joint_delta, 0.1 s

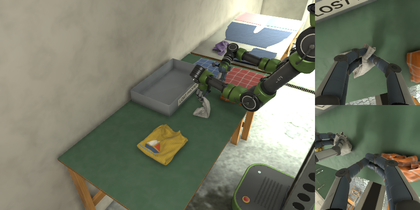R joints 5 13 84 66 -97 94, 544 -99 112, 0 44 -90, 0 -90 -44, 0, tips 0 -5 145, 12 4 146, -12 5 146. L joints -12 21 73 42 -94 81, 585 31 74, 11 -7 -99, -38 -93 3, 0, tips 0 8 145, 12 -8 146, -12 -9 146. Torso joints 698. Base. Camera 53 1164 1004, 49 -61 -62, -80 -59 -4

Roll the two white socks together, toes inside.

R500500499500500500500t500502499i500497499m500499500 L516447598521499512501t500488494i500510496m500509496
